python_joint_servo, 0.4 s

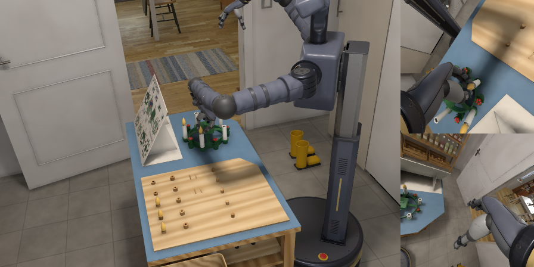R joints 124 45 -81 108 -90 97 -118, 481 -167 480, 0 0 -100, 100 0 0, 96, tips 15 -12 123, 21 106 124, 4 106 125, -13 107 122, -28 104 102. L joints 85 43 -94 93 96 -87 -113, 521 223 121, 41 13 -90, 86 27 43, 11, tips 11 -33 124, 23 -61 126, 6 -57 124, -10 -43 56, -22 -42 51. Torso joints 745. Base. Camera -154 1746 1161, 35 -77 -54, -93 -36 -8
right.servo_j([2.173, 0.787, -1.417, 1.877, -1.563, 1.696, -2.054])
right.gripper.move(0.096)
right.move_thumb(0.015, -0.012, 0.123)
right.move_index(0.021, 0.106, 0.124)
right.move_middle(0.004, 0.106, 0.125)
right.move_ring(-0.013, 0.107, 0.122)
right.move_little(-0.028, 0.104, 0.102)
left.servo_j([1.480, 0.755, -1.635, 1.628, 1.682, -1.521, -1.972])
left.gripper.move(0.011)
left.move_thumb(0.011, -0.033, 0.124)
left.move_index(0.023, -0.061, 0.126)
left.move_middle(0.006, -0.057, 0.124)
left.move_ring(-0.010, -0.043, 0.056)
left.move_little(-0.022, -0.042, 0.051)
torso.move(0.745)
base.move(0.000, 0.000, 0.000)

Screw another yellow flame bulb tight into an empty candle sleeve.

right.servo_j([2.173, 0.785, -1.418, 1.876, -1.563, 1.697, -2.053])
left.servo_j([1.479, 0.754, -1.637, 1.634, 1.666, -1.547, -2.098])
left.gripper.move(0.000)
left.move_thumb(0.014, -0.037, 0.123)
left.move_index(0.024, -0.057, 0.125)
left.move_middle(0.006, -0.058, 0.125)
left.move_ring(-0.010, -0.044, 0.056)
left.move_little(-0.022, -0.042, 0.050)
